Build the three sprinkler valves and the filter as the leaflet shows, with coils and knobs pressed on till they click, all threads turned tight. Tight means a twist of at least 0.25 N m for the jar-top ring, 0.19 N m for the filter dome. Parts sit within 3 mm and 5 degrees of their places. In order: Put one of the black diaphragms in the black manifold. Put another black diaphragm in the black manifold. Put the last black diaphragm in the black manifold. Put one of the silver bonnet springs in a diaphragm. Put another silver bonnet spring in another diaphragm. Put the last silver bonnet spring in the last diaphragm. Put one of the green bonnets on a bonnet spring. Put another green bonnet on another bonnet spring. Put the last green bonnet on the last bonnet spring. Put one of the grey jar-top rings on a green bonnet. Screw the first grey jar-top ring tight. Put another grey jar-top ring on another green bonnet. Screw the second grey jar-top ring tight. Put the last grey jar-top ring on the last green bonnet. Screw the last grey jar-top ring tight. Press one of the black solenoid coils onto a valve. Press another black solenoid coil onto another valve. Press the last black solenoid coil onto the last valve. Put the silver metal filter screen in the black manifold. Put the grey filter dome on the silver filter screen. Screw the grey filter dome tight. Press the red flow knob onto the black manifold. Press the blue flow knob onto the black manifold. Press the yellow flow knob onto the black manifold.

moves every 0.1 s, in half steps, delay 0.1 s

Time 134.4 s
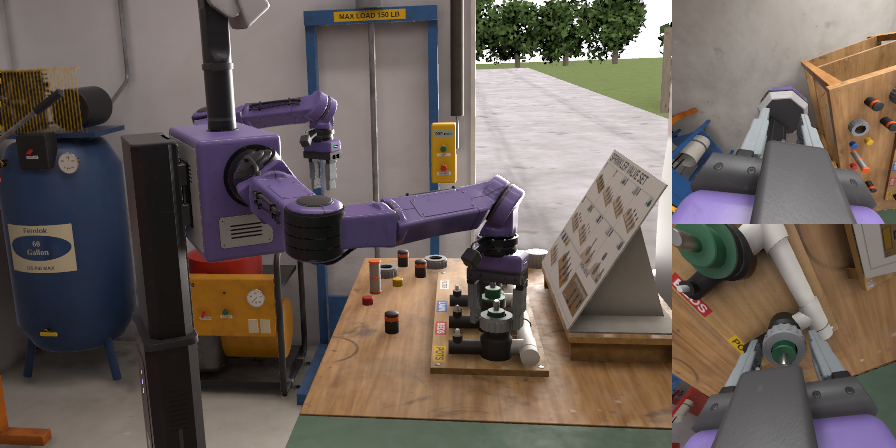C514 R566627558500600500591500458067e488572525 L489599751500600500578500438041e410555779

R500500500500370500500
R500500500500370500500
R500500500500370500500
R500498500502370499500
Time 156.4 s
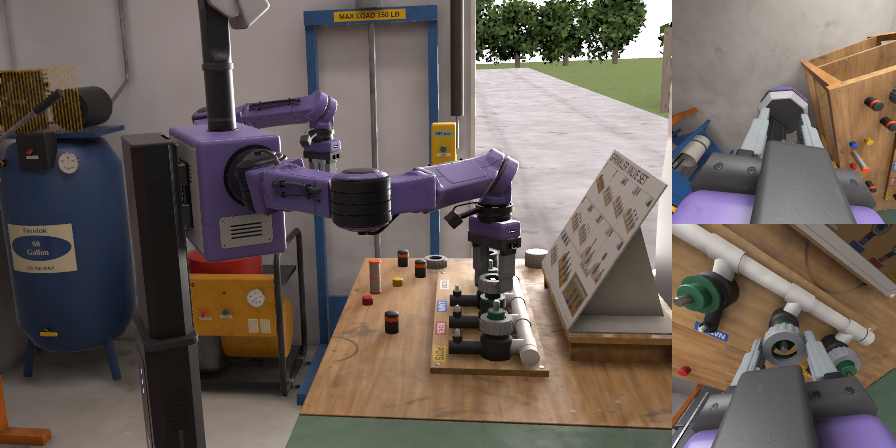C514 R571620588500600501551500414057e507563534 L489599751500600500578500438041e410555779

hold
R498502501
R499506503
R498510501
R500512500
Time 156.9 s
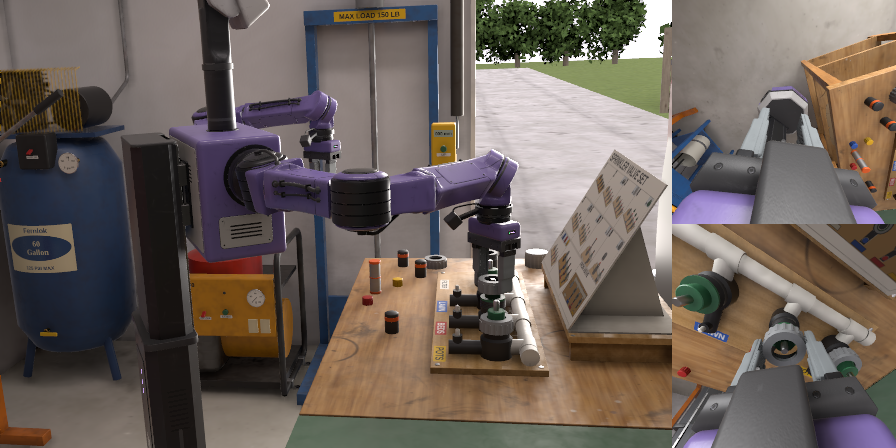C514 R571620589500600501550500414057e507563534 L488599751500600500578500438041e410555779

R500512500
R500514500
R500514500
R500514500
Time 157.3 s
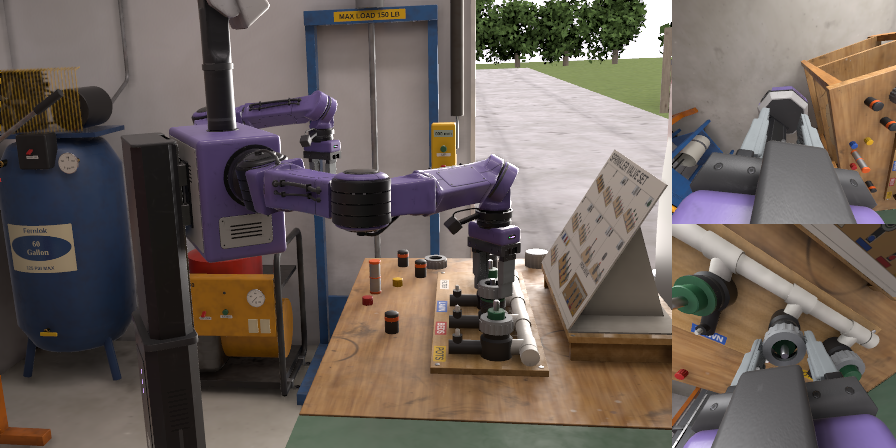C514 R571623589500600501551500414057e507564534 L489599751500600500578500438041e410555779

R500512500
R500512500
R500512500
R500510500
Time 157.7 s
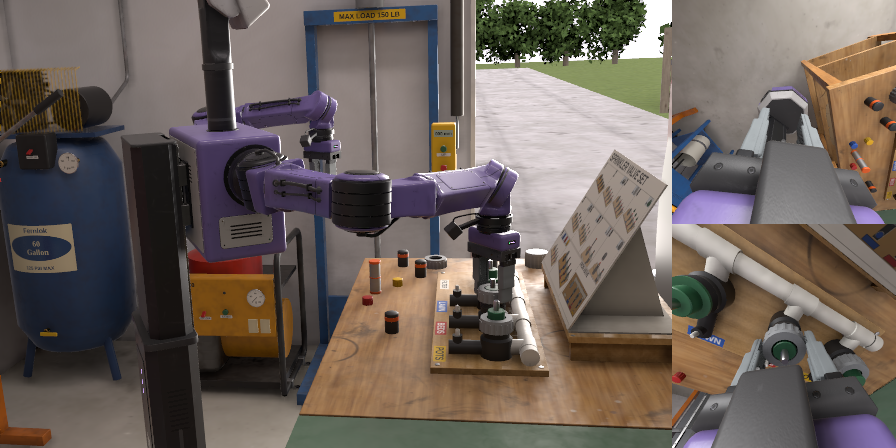C514 R571625588500600501550500414057e507564534 L489599751500600500578500438041e410555779

hold
hold
hold
R500504500500548500500
R500504500500594500500
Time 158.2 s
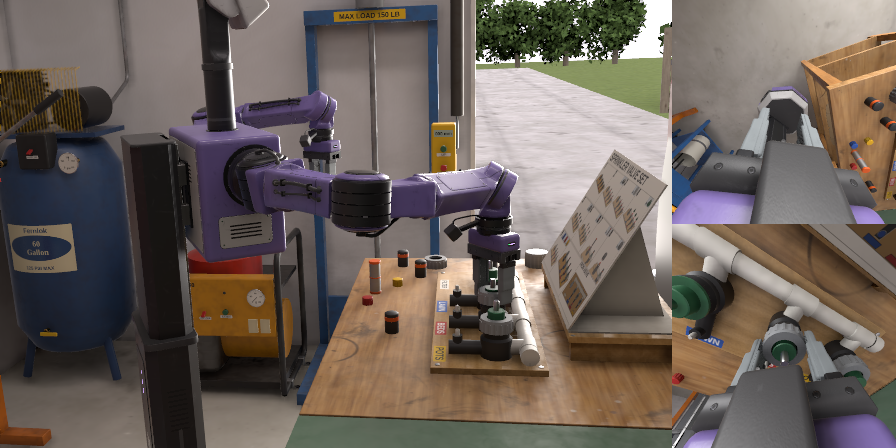C514 R571626588500600500550500414057e507564534 L488599751500600500578500438041e410555779

R500504500500626500500
R500504500500632500500
R500504500500634500500
R500504500500636500500
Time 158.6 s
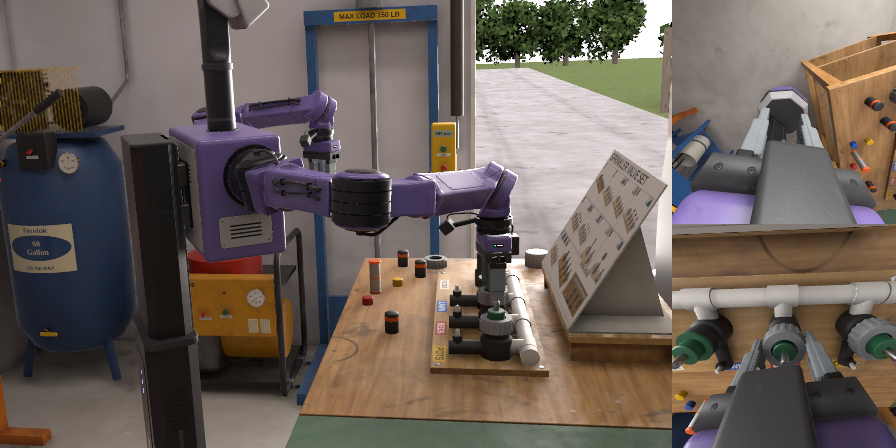C514 R571626588500600500489500401057e507563534 L488599751500600500578500438041e410555779

R500504500500636500500e502502499
R500504500500636500500
R500504500500636500500
R500504500500628500500
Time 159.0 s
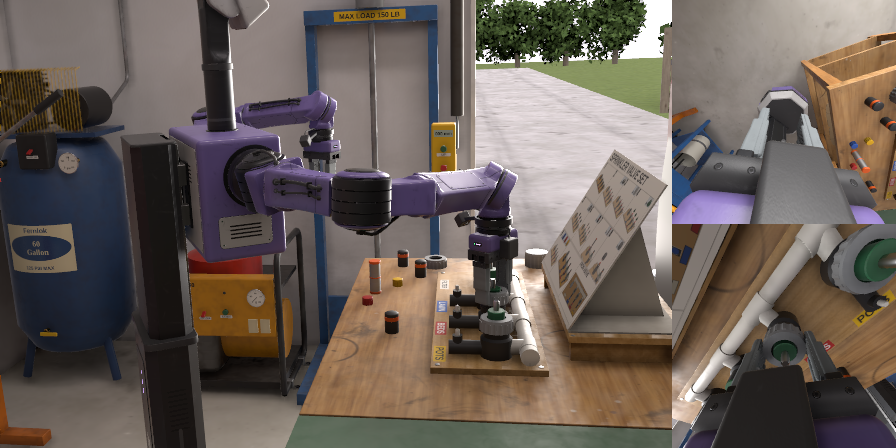C514 R571626588500600500419500441057e507563534 L488599751500600500578500438041e410555779

R500504500500590500500
hold
hold
hold
